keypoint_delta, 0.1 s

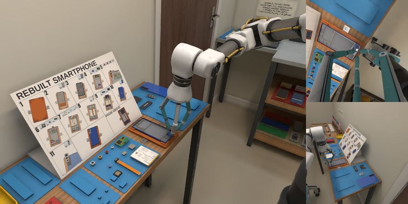R 79 566 691, -9 100 4, 81 10 -57, 18, tips 0 -15 200, 14 8 200, -13 8 200. Base. Camera 612, 1 54 84, 100 -1 0

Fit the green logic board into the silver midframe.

R500496497510502496503499501t500500500i499500500m500500500 B500500500
